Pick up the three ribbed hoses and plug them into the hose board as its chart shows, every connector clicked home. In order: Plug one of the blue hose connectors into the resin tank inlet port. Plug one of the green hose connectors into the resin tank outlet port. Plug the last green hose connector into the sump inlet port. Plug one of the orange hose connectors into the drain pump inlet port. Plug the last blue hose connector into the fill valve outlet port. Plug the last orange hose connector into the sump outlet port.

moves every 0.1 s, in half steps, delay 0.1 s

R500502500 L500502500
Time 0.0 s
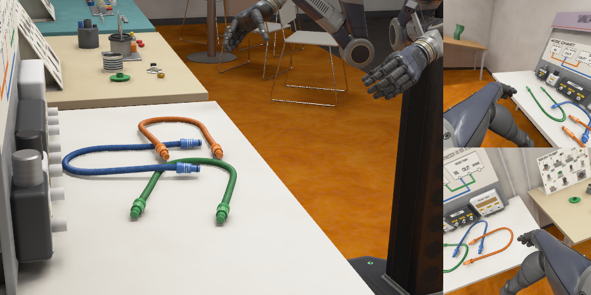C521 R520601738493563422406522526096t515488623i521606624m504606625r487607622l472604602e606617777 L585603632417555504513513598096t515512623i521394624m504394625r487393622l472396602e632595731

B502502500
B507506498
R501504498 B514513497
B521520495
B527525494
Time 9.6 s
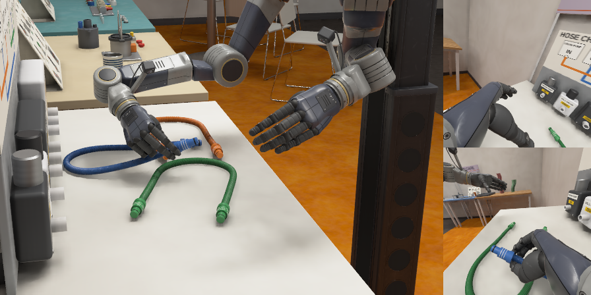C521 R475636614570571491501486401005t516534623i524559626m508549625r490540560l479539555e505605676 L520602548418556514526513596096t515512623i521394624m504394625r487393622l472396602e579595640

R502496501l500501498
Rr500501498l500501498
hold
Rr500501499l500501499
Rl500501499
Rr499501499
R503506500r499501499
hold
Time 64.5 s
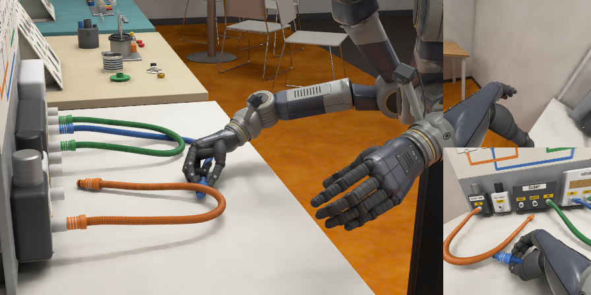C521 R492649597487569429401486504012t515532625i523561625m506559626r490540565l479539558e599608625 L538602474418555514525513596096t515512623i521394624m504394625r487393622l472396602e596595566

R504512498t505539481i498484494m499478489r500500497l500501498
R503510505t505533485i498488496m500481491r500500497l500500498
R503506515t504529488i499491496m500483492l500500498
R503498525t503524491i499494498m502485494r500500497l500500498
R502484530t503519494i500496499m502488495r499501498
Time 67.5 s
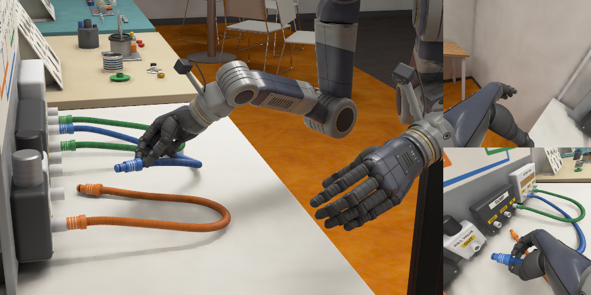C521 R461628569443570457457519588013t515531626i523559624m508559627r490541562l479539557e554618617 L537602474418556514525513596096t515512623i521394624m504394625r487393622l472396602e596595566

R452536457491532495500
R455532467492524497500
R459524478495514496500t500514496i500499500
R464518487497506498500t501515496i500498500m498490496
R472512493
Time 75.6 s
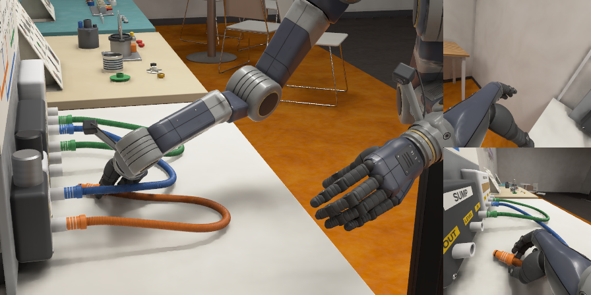C521 R440649589447581525523486596020t514526625i524566626m507556627r490541566l478539559e518601598 L538602474418555514526513596096t515512623i521394624m504394625r487393622l472396602e596595566

Rm499490498
Rt502512497i499494498m499491495
R498504499498496499500t503528491i498486496m498484491r500500497l501500498
R500492500497490498500t505541482i498481493m497478486
R500474503497476495500t505538484i498486495m496479488r500500497l501501497
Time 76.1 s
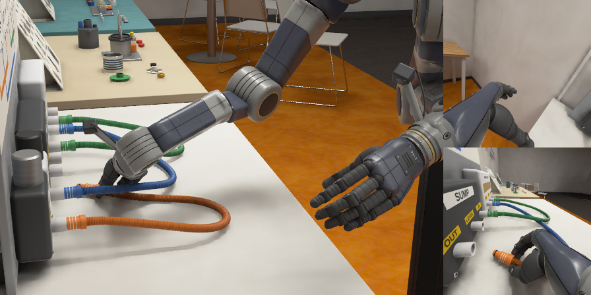C521 R439648588447582522520487597013t514529624i523559624m509555627r490541564l479539558e519602600 L537602474418556514525513596096t515512623i521394624m504394625r487393622l472396602e596595566

R502462507495462493500t504531488i498490497m496481490r500500497e530532562
R503456510495452493500t504524492i499495498m498484492r500500497l501500498
R501458508496448492500t503518495i500497500m499486494r500500497l500500498
R499468504498458493500t502513497i500499500m500489495r500500497l500500498
R500482503499472494500t502511498i500500501m500490496r500501499l500501499
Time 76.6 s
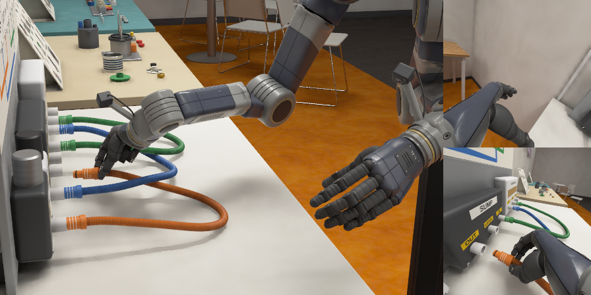C521 R439637589449586496478491597014t514528625i523559625m508555628r490540560l479540554e529610615 L537602474418556514526513596096t515512623i521394624m504394625r487393622l472396602e596595566

R502494501i500499500m498489496
Rr500501501l500500501
Rt501513497m498489495r500500501
Ri500498499l500499501
R500502500500498500500r500500501
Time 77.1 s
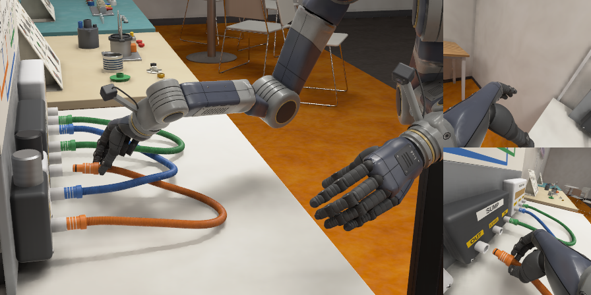C521 R440636589451587494472491596015t514527625i523559625m507554628r490541560l478540555e530611616 L537602474418556514525513596096t515512623i521394624m504394625r487393622l472396602e596595566

R496502499500496497500t502514497
R492502501501496496500
R486500499502494494500
R483498499502492491500
R484500498
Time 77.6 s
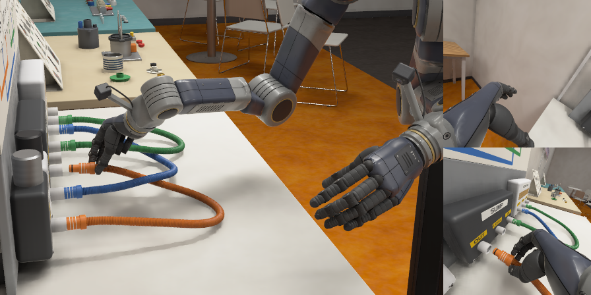C521 R436635589455589492467492594015t514527625i523559625m507554628r490541561l478540555e527609616 L537602474418556514526513596096t515512623i521394624m504394625r487393622l472396602e596595566

R487502497
R488502499
R487502497
R485504496
R484504495
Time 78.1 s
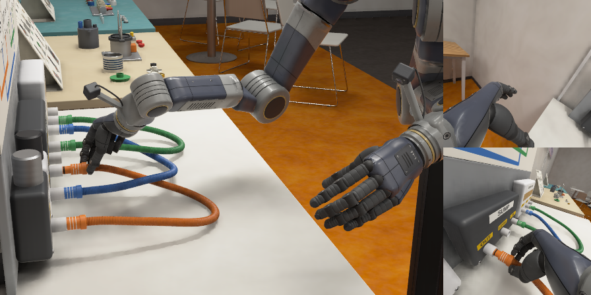C521 R432635588456590492467492594015t514527625i523559625m506554628r490541561l478540555e524607615 L537602474418556514525513596096t515512623i521394624m504394625r487393622l472396602e596595566

R484502495l501500501
R479502494
R478504493r500500501
R477502494
R475500493
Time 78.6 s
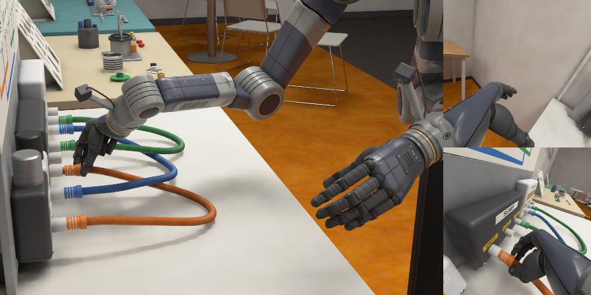C521 R429636587457590492467492594015t513527625i523559625m506554628r490541562l479540556e521605613 L538602474418555514526513596096t515512623i521394624m504394625r487393622l472396602e597595566

R475502493l500500501
hold
Rt503515497i500497500m500490495
R491500498t503517496m500489494
R502498504
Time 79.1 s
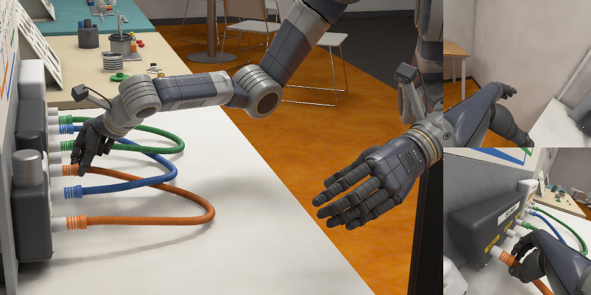C521 R429636587457590492466492594015t514527625i524559625m508554628r490541562l479540557e520605613 L538602474418555514526513596096t515512623i521394624m504394625r487393622l472396602e597595566

R505500504t502514497i499498499m498490495
R506500502
R507500501
R504502501500500500500
R504502501
Rr500500501
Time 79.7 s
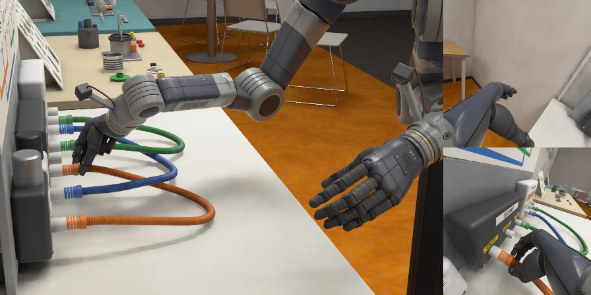C521 R429635587456589492466492594015t514527625i523559625m507554628r490541562l479540557e522606614 L537602474418556514525513596096t515512623i521394624m504394625r487393622l472396602e596595566

Rm499490495
R506500502t501507498i500504500m500499497r500499501l500500501
Rt501493499i501515501m500516498r500500502l500500502
R508498503t501484499i501521501m500523498
R508496503t500482499i500518500m500525499r499500502
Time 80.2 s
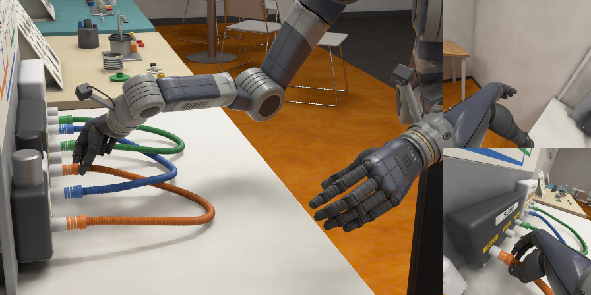C521 R430635587456590492466492594026t515525625i524569626m507563626r490541564l479540558e522606614 L537602474418556514525513596096t515512623i521394624m504394625r487393622l472396602e596595566

R510494503t500489500l500499501
R516488502t500496500r500499501
R528478507
R537466511e516510515
R545452520e520510520
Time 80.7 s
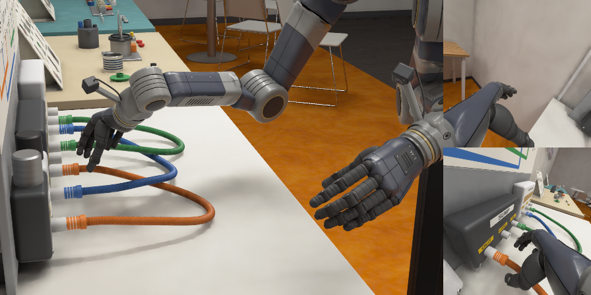C521 R435630589456589492466492594058t515510624i524583625m507583626r490540566l478539560e525608616 L537602474418556514526513596096t515512623i521394624m504394625r487393622l472396602e596595566

R548442533
R545434546
R541430555
R537434557
R530442552
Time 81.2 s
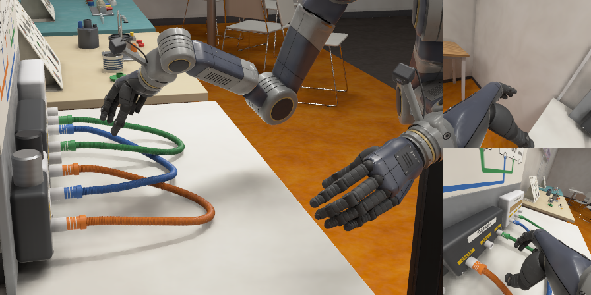C521 R447612600456589491466492594058t515510624i524583625m507583626r490540566l478539559e530610621 L537602474418556514526513596096t515512623i521394624m504394625r487393622l472396602e596595566

R521460537
R513476523
R507490511
hold
hold
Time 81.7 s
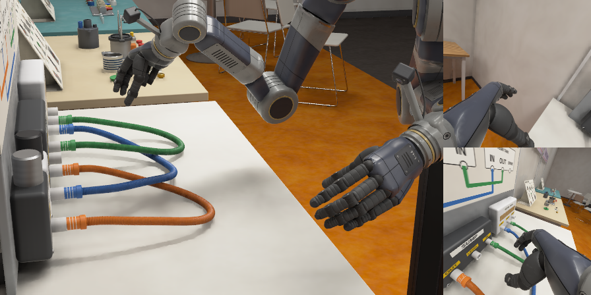C521 R451603608456590492466492594058t515510624i524583625m507583626r490540566l478539559e530610623 L537602474418556514526513596096t515512623i521394624m504394625r487393622l472396602e596595566

hold
hold
hold
hold
hold
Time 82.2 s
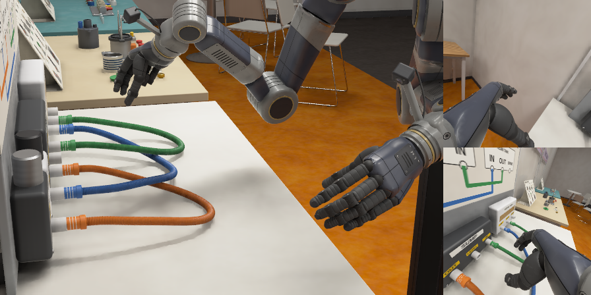C521 R451603608456590492466492594058t515510624i524583625m507583626r490540566l478539559e530610623 L537602474418556514526513596096t515512623i521394624m504394625r487393622l472396602e596595566

hold
hold
hold
hold
hold
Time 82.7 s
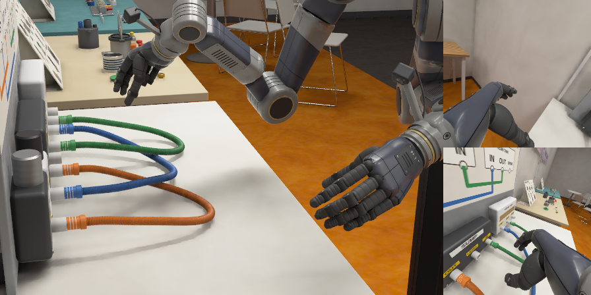C521 R451603608456590492466492594058t515510624i524583625m507583626r490540566l478539559e530610623 L537602474418556514526513596096t515512623i521394624m504394625r487393622l472396602e596595566

done
